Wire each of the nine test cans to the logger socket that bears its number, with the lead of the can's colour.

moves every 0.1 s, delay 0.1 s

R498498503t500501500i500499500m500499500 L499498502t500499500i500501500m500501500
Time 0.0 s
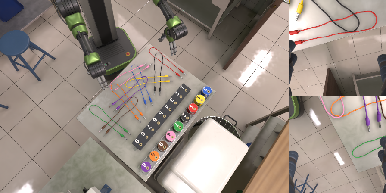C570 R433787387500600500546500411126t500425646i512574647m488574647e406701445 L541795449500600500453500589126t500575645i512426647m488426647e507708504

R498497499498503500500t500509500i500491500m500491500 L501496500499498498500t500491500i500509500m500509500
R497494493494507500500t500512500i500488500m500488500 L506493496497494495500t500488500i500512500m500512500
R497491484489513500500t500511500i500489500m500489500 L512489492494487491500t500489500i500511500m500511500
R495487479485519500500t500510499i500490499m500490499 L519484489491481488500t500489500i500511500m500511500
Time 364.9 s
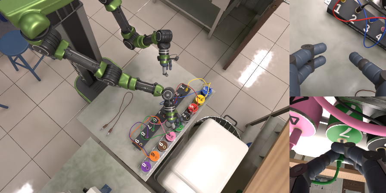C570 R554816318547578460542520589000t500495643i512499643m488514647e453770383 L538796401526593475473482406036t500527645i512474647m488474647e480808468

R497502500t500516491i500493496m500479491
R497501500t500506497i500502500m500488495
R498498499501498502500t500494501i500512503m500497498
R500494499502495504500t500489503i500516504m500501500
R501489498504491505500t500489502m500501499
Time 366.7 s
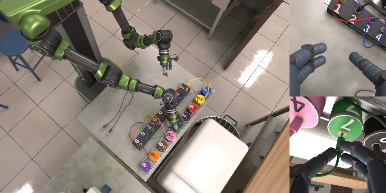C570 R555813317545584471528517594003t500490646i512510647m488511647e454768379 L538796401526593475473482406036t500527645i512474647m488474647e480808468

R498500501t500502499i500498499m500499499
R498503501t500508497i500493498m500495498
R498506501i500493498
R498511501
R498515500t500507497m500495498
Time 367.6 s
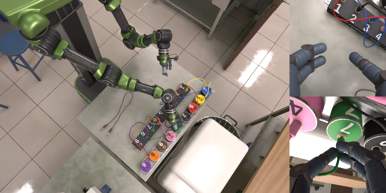C570 R555816317546584471528518594000t500492645i512505646m488510647e454767379 L538795401526593475473482406036t500527645i512474647m488474647e480808468

R498508501
R499501501501500502500
R499495500
R499492501
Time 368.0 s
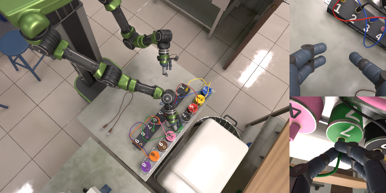C570 R555816317546584471528518594000t500493645i512504645m488510646e454768379 L538796401526593475473482406036t500527645i512474647m488474647e480808468

R499492501
Rm500493498
Rt500506497i500498499
Rt500507497i500497499m500492497
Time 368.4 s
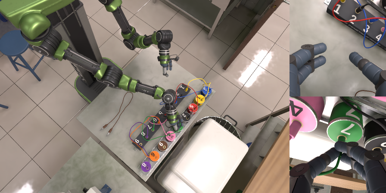C570 R555815317545585471528517594000t500494645i512504645m488510647e454768379 L538796401525593475473482406036t500527645i512474647m488474647e480808468

Rt500508497
Rt500509496i500496498m500492496
Rt500506497i500499499m500494497
R498499501t500495500i500508501m500503499
R498500501t500483501i500519502m500513500
Rt500479501i500522502m500516500
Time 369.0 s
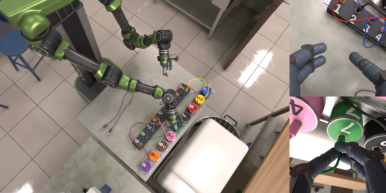C570 R555814317545585471528517594000t500495645i512504645m488510647e454768379 L538796401526593475473482406036t500527645i512474647m488474647e480808468

R498498501t500479500i500523501m500515500
R496493501t500484499i500511500m500508500
R493481503t500489499i500504500
R488467505500501499500
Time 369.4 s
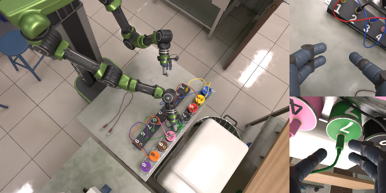C570 R555814317545585471528517594037t500472645i512527646m488525647e453768380 L538796401525593475473482406036t500527645i512474647m488474647e480808468

R482457507502505493500t500497500i500499500
R473455508505511483500t500501500
R465463507507517473500t500503500
R458476506509522465500t500504500
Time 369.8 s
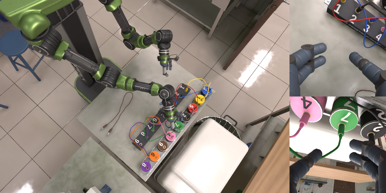C570 R552803319548583470532515594043t500466645i512527647m488526647e449776381 L538796401525593475473482406036t500527645i512474647m488474647e480808468

R455489505510525462500t500505501
R453497505511527460500
R453501505511528460500t500503500
R453503506511528460500t500502500
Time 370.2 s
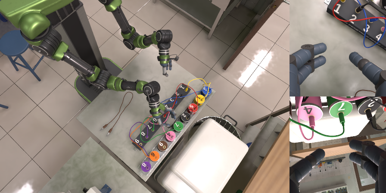C570 R537795321571559461558484580038t500471646i512527647m488526647e434793386 L538796401525593475473482406036t500527645i512474647m488474647e480808468

R454503506511528460500
R454503506511528460500
R455503505511528460500
R455504506511528460500
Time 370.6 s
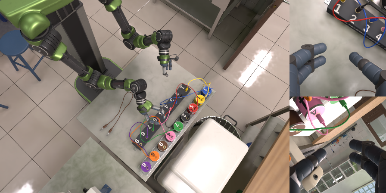C570 R524795323576533444564450559036t500473645i512526647m488526647e417806392 L538796401525593475473482406036t500527645i512474647m488474647e480808468

R456504506511528460500
R456504506511529460500
R457505505511529461500
R457505506511529461500
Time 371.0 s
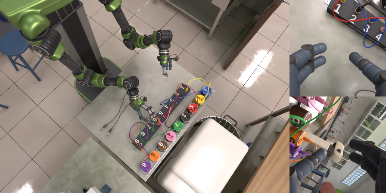C570 R507796324561505421544414528036t500473645i512526647m488526647e405811398 L538796401526593475473482406036t500527645i512474647m488474647e480808468

R458508505512529461500
R459510505512529461500
R461514505512529461500
R463518504512530462500
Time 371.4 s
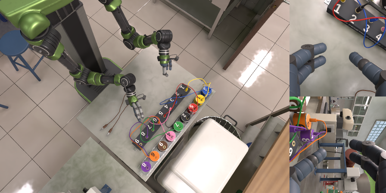C570 R492798326531496405506400507036t500473645i512526647m488526647e398814402 L538796401526593475473482406036t500527645i512474647m488474647e480808468

R465521504512530462500
R466524504513530462500
R466524504513530462500
R466524503513530462500
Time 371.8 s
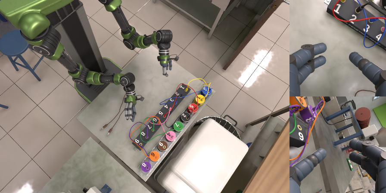C570 R479805327495503400463407499036t500473645i512526647m488526647e396814403 L538796401526593475473482406036t500527645i512474647m488474647e480808468

R466524502512530463500
R466525502512530463500
R465527500513530464500
R463529496513529465500
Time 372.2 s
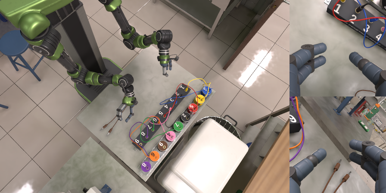C570 R469813328470522407430428505036t500473645i512526647m488526647e393815403 L538796401526593475473482406036t500527645i512474647m488474647e480808468

R464531490511526470500
R466533484508520477500
R473529482505513485500
R480522484503507491500
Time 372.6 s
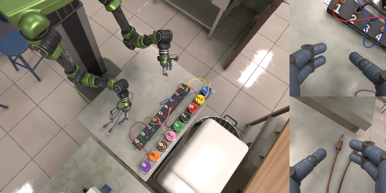C570 R455825326456551426412460525036t500473645i512526647m488526647e388816403 L538796401526593475473482406036t500527645i512474647m488474647e480808468

R488513489
R494506495
hold
hold
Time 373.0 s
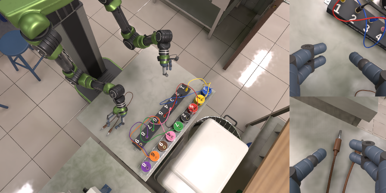C570 R450832322455556431411466530036t500473645i512526647m488526647e384816403 L538796401526593475473482406036t500527645i512474647m488474647e480808468

hold
hold
hold
R500500500
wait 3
R496505494501501499500t500504500i500496500m500496500
R492511488502501498500t500505500i500495500m500495500
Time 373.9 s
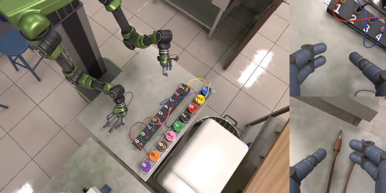C570 R450832322455556430411466530036t500473645i512526647m488526647e384816403 L538796401526593475473482406036t500527645i512474647m488474647e480808468

R490516485t500505500i500495500
R490516486t500505500i500495500m500495500
R493511491t500505500i500495500m500495500
R496507496t500505500i500495500m500495500
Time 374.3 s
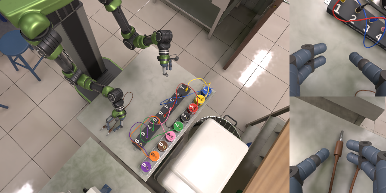C570 R447836317456558432410467530026t500479645i512521647m488521647e383816403 L538796401526593475473482406036t500527645i512474647m488474647e480808468

Rt500504501i500495500m500495500
Rt500503501i500495500m500495500
Rt500503501i500495500m500495500
Rt500503501i500495500m500495500
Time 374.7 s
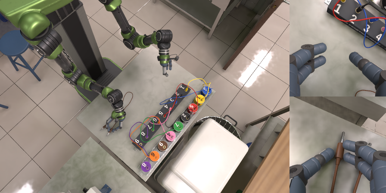C570 R447837316456558431410468530012t500487645i512516647m488515647e383816403 L538796401526593475473482406036t500527645i512474647m488474647e480808468

Rt500503501i500495500m500495500
Rt500498500i500495500m500500499
Ri500495500
R498503500i500495500
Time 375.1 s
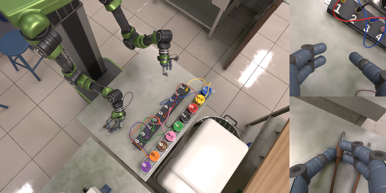C570 R447837316456558431410468530006t500489646i512510647m488514647e383816403 L538796401526593475473482406036t500527645i512474647m488474647e480808468

R498502500t500499500i500500499
Rt500508497i500494497m500493498
Rt500517492i500488493m500486495
Rt500523488i500483491m500481492
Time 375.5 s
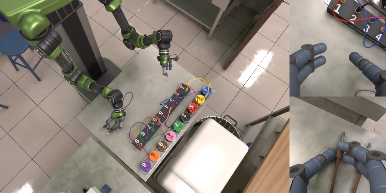C570 R447837316456558432410468530005t500489644i512507646m488514646e383816403 L538796401526593475473482406036t500527645i512474647m488474647e480808468

Rt500519490i500487493m500480492
Rt500517491i500490495m500479491
hold
hold
R498498500502501499500
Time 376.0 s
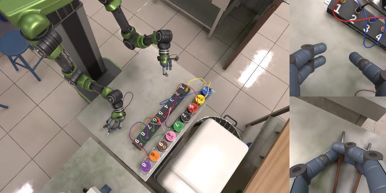C570 R447838316456558432410467530000t500494643i512499642m488515646e383816403 L538796401526593475473482406036t500527645i512474647m488474647e480808468

R499493500503501498500
R501483499506501496500
R505474497508501493500t500511495i500495498m500482493
R512466494513502489500t500505498i500499500m500487495
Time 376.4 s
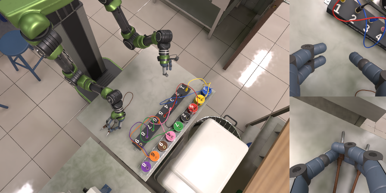C570 R447836316456561434410468530000t500494642i512499642m488515646e384816403 L538796401526593475473482406036t500527645i512474647m488474647e480808468

R519461491517504486500t500503499i500501500m500488496
R527457487521505482500
R533455484524505480500t500505498
R536454482526505479500
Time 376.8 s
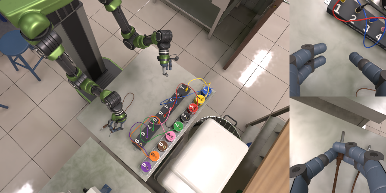C570 R454822313467581451406479528000t500492643i512501643m488514646e394814394 L538796401526593475473482406036t500527645i512474647m488474647e480808468

R538454481527505478500
R538455480527505478500
R539456480527505478500t500507497i500498499m500488495
R541460480527505478500t500509496i500496498m500486494
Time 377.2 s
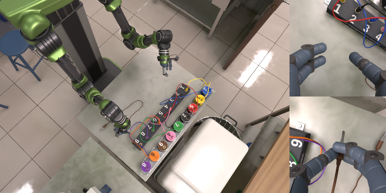C570 R468808307488597481405494530000t500492643i512501643m488514646e408805375 L538796401526593475473482406036t500527645i512474647m488474647e480808468

R543466479527505477500t500507497i500498499m500488495
R547477478527505477500t500509497i500497499m500486495
R549489477527505477500t500511495i500495498m500484493
R547505477527506477500t500513494i500493497m500482492
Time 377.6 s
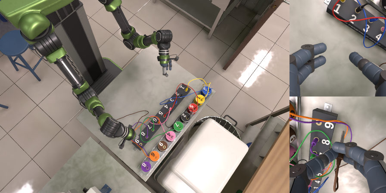C570 R484798300514598512407508536000t500492644i512500643m488514646e415792358 L538796401526593475473482406036t500527645i512474647m488474647e480808468

R541520479527506477500t500515492i500492496m500480491
R526535483523505480500t500517491i500491495m500478490
R509544485517504484500
R495541484510503490500i500491495m500477489
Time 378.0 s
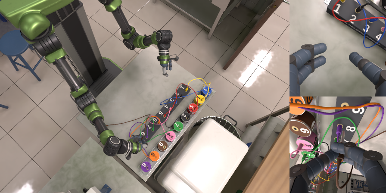C570 R497804293538584539413518545000t500493643i512499642m488514646e415785349 L538796401526593475473482406036t500527645i512474647m488474647e480808468

R487532483505502495500
R487518485t500511495i500495498m500481492
R489510489t500505498i500500501m500486494
Rt500504499i500501501m500487495
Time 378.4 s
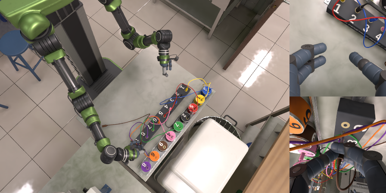C570 R494814288544579544415521548000t500493643i512499642m488514646e412784346 L538796401526593475473482406036t500527645i512474647m488474647e480808468

hold
R499500500
hold
R499499501
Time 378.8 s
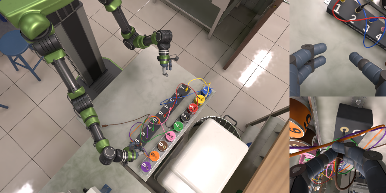C570 R493815286544579543415521548000t500491644i512500644m488514646e411784346 L538796401526593475473482406036t500527645i512474647m488474647e480808468

Rt500507497i500499499
R499498501
R499496501
R500495501
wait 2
